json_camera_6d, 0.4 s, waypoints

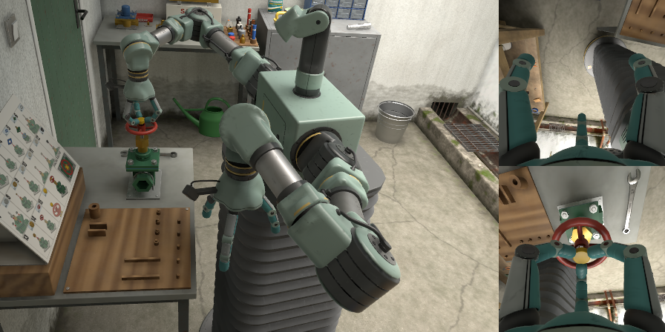R -345 -141 1410, -8 82 57, 56 -44 70, 20, tips 0 -18 132, 15 9 132, -16 9 131. L -27 131 859, -9 82 57, -73 -44 52, 142, tips 0 82 147, 71 -41 147, -71 -41 147. Base. Camera 967, 9 -81 -57
{"right": {"position": [-0.345, -0.141, 1.410], "rotation": [-0.824, -0.379, 0.421, 0.560, -0.436, 0.704], "gripper": 0.020, "thumb": [0.000, -0.018, 0.132], "index": [0.015, 0.009, 0.132], "middle": [-0.016, 0.009, 0.131]}, "left": {"position": [-0.027, 0.131, 0.859], "rotation": [-0.681, 0.371, -0.631, -0.727, -0.444, 0.523], "gripper": 0.142, "thumb": [0.000, 0.082, 0.147], "index": [0.071, -0.041, 0.147], "middle": [-0.071, -0.041, 0.147]}, "base": [0.000, 0.000, 0.000]}

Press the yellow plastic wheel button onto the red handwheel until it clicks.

{"right": {"position": [-0.346, -0.132, 1.416], "rotation": [-0.824, -0.379, 0.421, 0.560, -0.436, 0.704], "gripper": 0.005, "thumb": [0.000, -0.002, 0.120], "index": [-0.008, -0.004, 0.111], "middle": [0.006, -0.004, 0.112]}, "left": {"position": [-0.027, 0.131, 0.859], "rotation": [-0.681, 0.372, -0.630, -0.727, -0.445, 0.523], "gripper": 0.142, "thumb": [0.000, 0.082, 0.147], "index": [0.071, -0.041, 0.147], "middle": [-0.071, -0.041, 0.147]}, "base": [0.000, 0.000, 0.000]}
